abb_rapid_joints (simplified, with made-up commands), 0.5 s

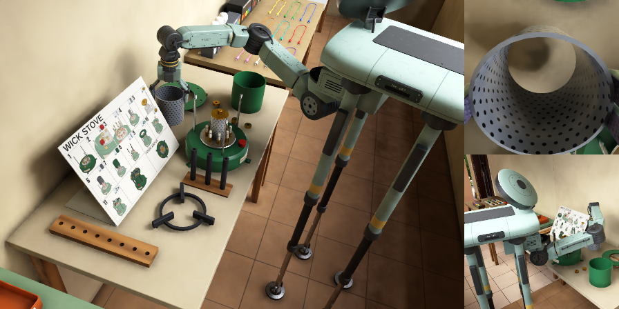R joints 17 104 -84 86 -76 96 119, 723 255 133, 0 0 -100, -75 -66 0, 109. Torso joints 618. Base. Camera -123 1125 959, 39 -63 -67, -80 -60 10
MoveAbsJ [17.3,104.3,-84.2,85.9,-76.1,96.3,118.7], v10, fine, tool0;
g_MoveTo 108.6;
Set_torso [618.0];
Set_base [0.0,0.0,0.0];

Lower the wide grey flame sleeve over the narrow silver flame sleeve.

MoveAbsJ [25.6,111.2,-73.0,97.6,-66.0,102.7,126.5], v300, fine, tool0;
g_MoveTo 99.1;
Set_torso [616.9];
Set_base [0.0,0.1,0.0];
